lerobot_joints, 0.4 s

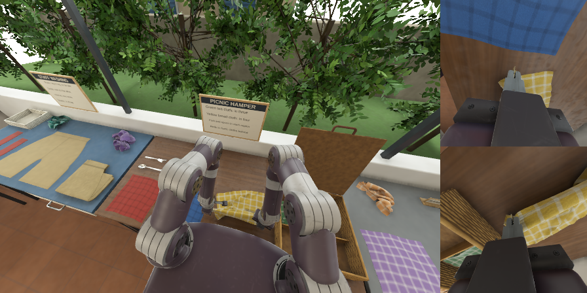R joints -17 54 28 123 2 -30 -148, 284 -125 102, 10 1 -100, 29 96 4, 3. L joints -8 50 45 105 0 -26 99, 294 154 69, 9 -2 -100, 100 0 9, 2. Torso joints 882. Base. Head 15 48. Camera 19 20 956, 64 17 -74, 26 -97 0
{"right_j1.pos": -16.8, "right_j2.pos": 54.2, "right_j3.pos": 27.6, "right_j4.pos": 122.6, "right_j5.pos": 1.8, "right_j6.pos": -30.0, "right_j7.pos": -147.7, "right_grip.pos": 3, "left_j1.pos": -8.4, "left_j2.pos": 50.2, "left_j3.pos": 45.0, "left_j4.pos": 105.2, "left_j5.pos": -0.3, "left_j6.pos": -25.6, "left_j7.pos": 98.7, "left_grip.pos": 3, "t1.pos": 881.9, "forward.pos": 0.0, "left.pos": 0.0, "turn_left.pos": 0.0, "pan.pos": 15.0, "tilt.pos": 48.1}

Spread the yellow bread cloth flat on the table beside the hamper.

{"right_j1.pos": -19.7, "right_j2.pos": 61.3, "right_j3.pos": 31.0, "right_j4.pos": 118.5, "right_j5.pos": 1.8, "right_j6.pos": -33.7, "right_j7.pos": -144.7, "right_grip.pos": 6, "left_j1.pos": -9.5, "left_j2.pos": 54.9, "left_j3.pos": 46.7, "left_j4.pos": 102.5, "left_j5.pos": 0.0, "left_j6.pos": -26.9, "left_j7.pos": 99.6, "left_grip.pos": 0, "t1.pos": 881.9, "forward.pos": 0.0, "left.pos": 0.0, "turn_left.pos": 0.0, "pan.pos": 15.0, "tilt.pos": 48.1}
